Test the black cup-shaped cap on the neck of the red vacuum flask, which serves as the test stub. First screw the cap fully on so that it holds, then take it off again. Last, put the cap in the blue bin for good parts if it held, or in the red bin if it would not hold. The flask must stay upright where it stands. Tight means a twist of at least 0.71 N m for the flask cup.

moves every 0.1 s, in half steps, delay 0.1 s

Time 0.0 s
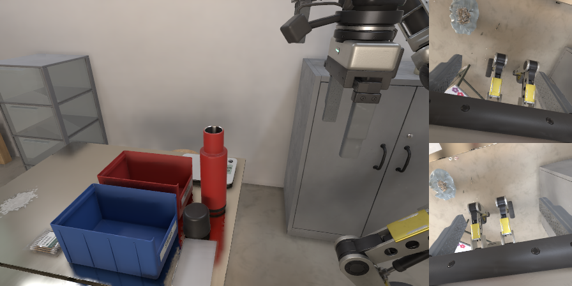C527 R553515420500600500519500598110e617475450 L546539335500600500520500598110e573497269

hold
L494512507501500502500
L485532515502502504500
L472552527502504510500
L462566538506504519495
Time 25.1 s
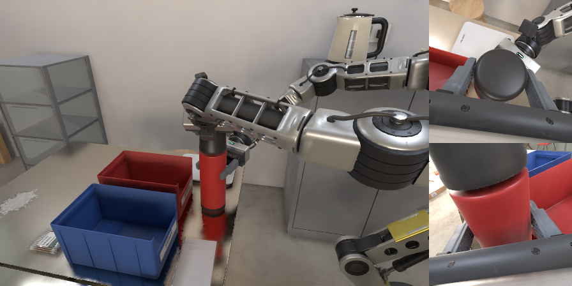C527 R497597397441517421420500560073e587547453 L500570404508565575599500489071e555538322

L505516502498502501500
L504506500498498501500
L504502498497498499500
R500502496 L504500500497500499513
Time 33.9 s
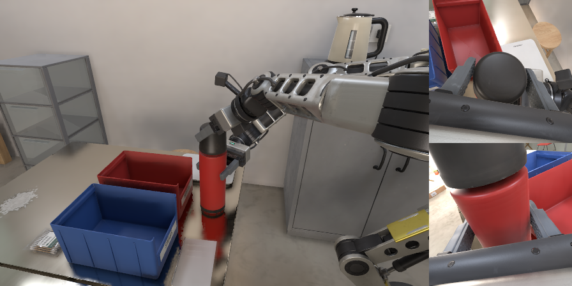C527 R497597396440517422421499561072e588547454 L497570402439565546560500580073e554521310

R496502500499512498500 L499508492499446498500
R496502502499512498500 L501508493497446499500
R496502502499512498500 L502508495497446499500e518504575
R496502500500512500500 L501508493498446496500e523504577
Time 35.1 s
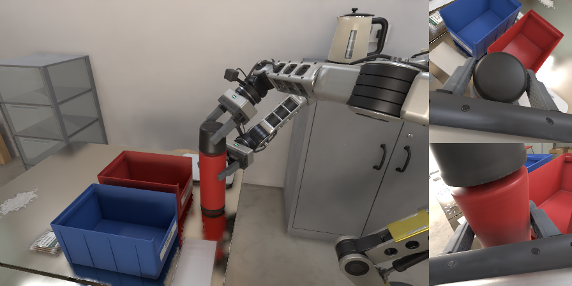C527 R497597397429517432431500572072e592550459 L496570399429566474465499594073e568527349

hold
L500500500500500500500
hold
hold
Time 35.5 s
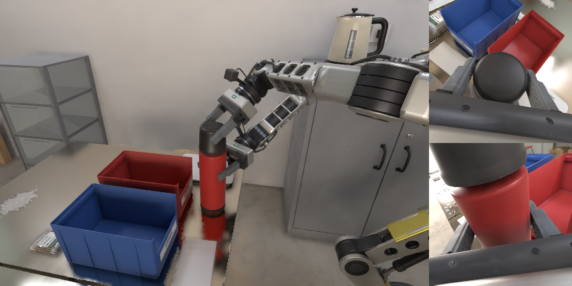C527 R497597397429517432431500572072e592550459 L496570399429566474465499594073e568527349

hold
L501500502500500500517
hold
hold
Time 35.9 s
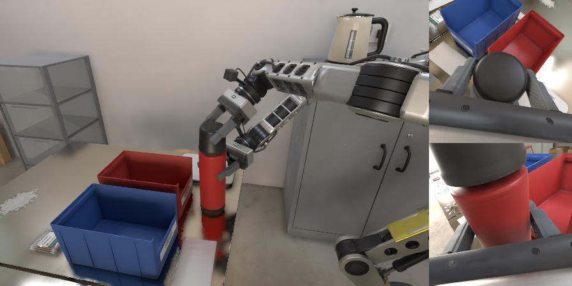C527 R497597397428517432431500573072e592550459 L496570399429566474465499594088e568527349

R499502498
hold
L500504500497514499500
L502504504497534499500
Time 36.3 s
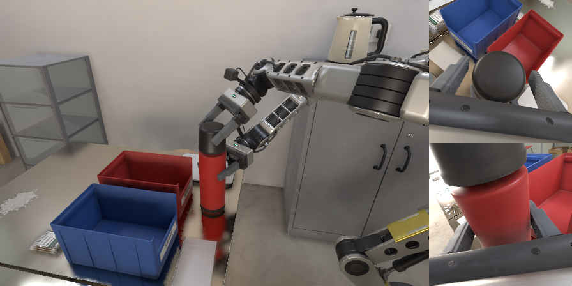C527 R497597397428517432431500573072e592550459 L496570399429566475466499594090e566527347

L500502504500554500500
L499502507500568500500
L501502508499576498500e463480392
L502502510501580497500e473486394
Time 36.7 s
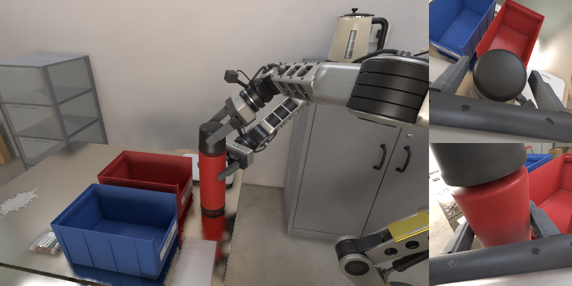C527 R497597397428517432431500573072e592550459 L497570401425566506509500600090e557522326

L503502507501582497500e480500400
L505502507499582498500e488506414
L505502507500574500500e494504440
L502502506500562500500e498506460
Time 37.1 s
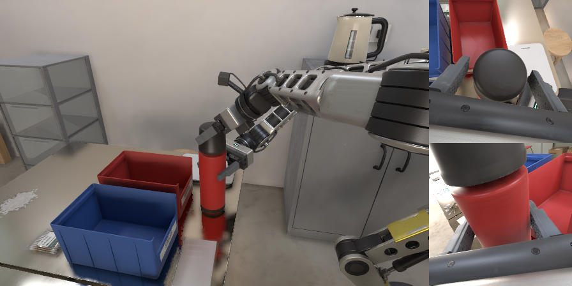C527 R497597397428517432431500573072e592550459 L498570402442566548564500577090e554522308

L502500504500554500500
L503500503500552500500
L506500504500552500500
Re499500498 L505500502500554500500e498570510
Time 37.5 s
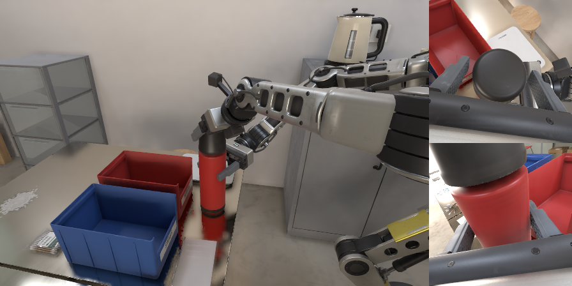C527 R497597397428517432431500573072e592550459 L498570403463566565587500550090e553526304

L505502502500556500500
L506504500500560500500
L508500503501556502496
L505500502501546502500
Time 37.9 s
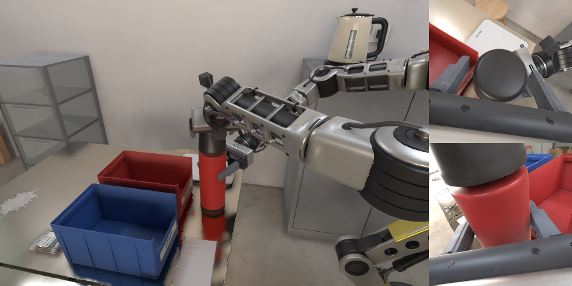C527 R497597397428517432431500573072e592550459 L500570403497566575600499505087e554538314

L504502500500530500460
L502502499500512500460
L502502499498504501490
L500502500498500501490
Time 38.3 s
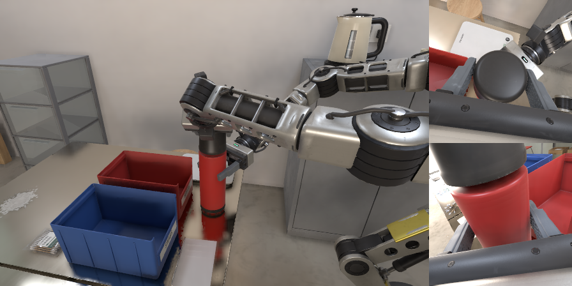C527 R497597397428517432431499573072e592550459 L500570403510566575599500487071e556537323

L500502500498494501490
L497502499500486500500
R497502499 L496504500498476501500
L496504500498466501500
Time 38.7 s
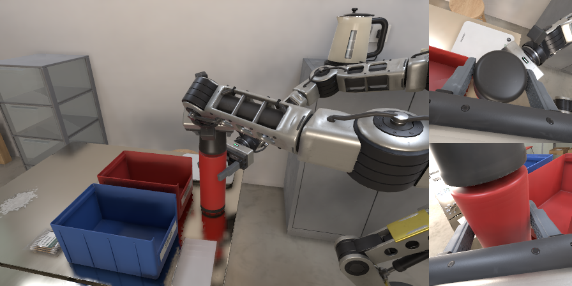C527 R497597397429517432431500572072e592550459 L500570403505566575600500493071e554538317

L496504500498460501500
L495506498498456501500
L495506498498452501500
L495506498498448501500e497456473
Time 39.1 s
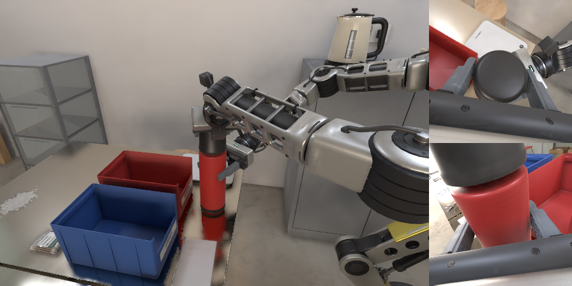C527 R497597397429516432431500572072e592550459 L499570403485566574598500520071e553538308

L495506498498448501500
L496506495497448499500
L496506495497448499500
L496506495497446499500
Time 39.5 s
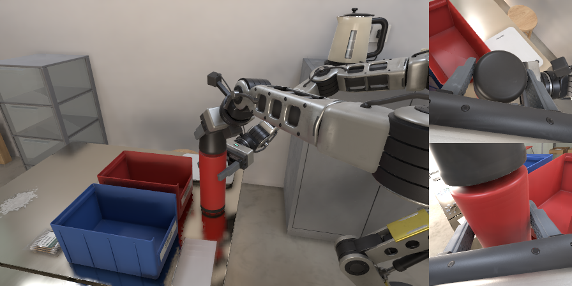C527 R497597397429517432431500572072e592549458 L498570403459565563583500555072e553528304

L496506495497446499500e505476537
L496506495497446499500
L498504494498448501500
L498504494498448501500
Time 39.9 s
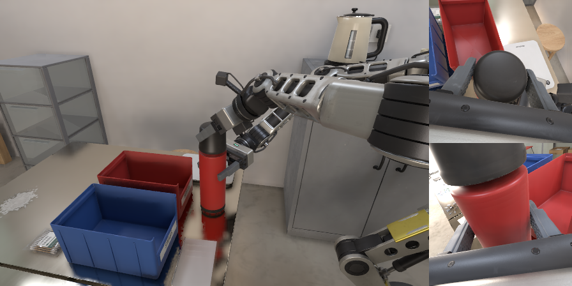C527 R497597397429516432431500572072e592550459 L497570402435566539551500586071e554523314

L498504494497446499500e514492564
L500504494499446498500
L500504494500448500500
L500504494497448499500
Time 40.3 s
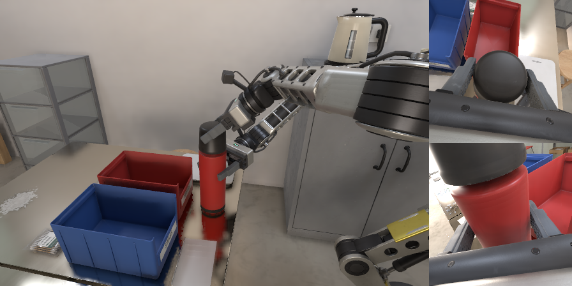C527 R497597397429517432431500572072e592550459 L496570401425566512515499599071e557523327

L502502495497448499500
L502502495500452500500
L503502497499458498500
L504502498499466498500
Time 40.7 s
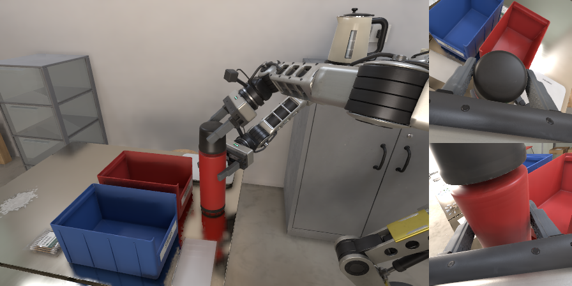C527 R497597397429517432431500572072e592550459 L496570399426566484478499598071e564526343

L504502498500478500500
L503502501499490498500
hold
hold
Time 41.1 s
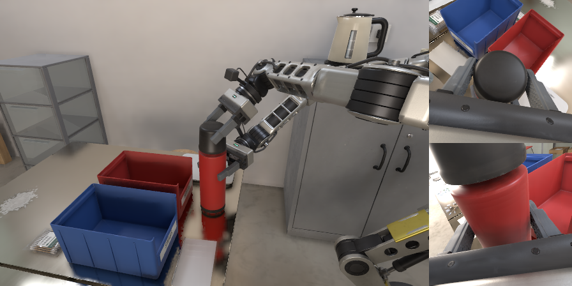C527 R497597397429516432431500572072e592550459 L496570399429566474465500594071e568528349

L503502501
hold
hold
L500500500500500500500
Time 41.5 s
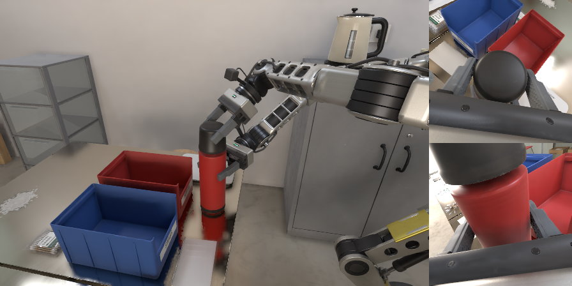C527 R497597397428517432431500572072e592550459 L496570399429566474465499594071e567528349

hold
hold
hold
L500500500
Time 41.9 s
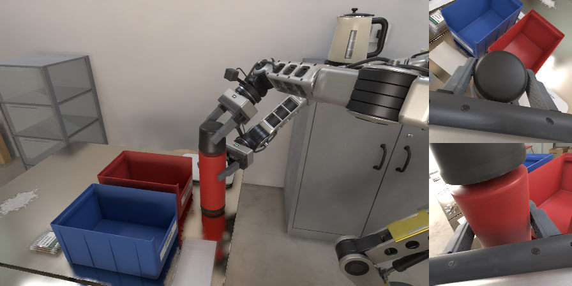C527 R497597397428517432431500572072e592550459 L496570399429566474465499594071e567528349

hold
hold
hold
L500500500500500500518
hold
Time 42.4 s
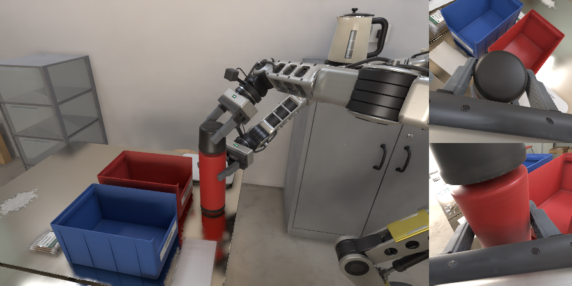C527 R497597397428517432431500572072e592550459 L496570399429566474465499594071e567528348

hold
hold
L498500501500504500500
L499500503497520499500
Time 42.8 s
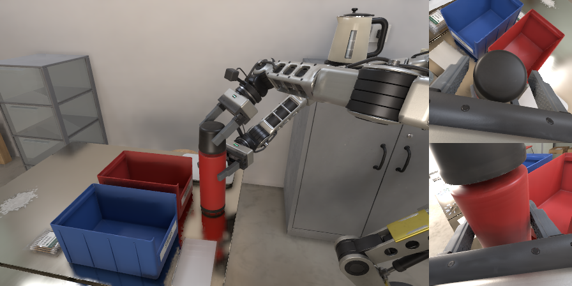C527 R497597397428517432431500573072e592550459 L497570399429566474465499594089e567528348

L500500506498540501500
R499502498500498500500 L499500507500560500500
R499502498500494500500 L499500507500572500500
R499502498500492500500 L501500508501578502500e466482388
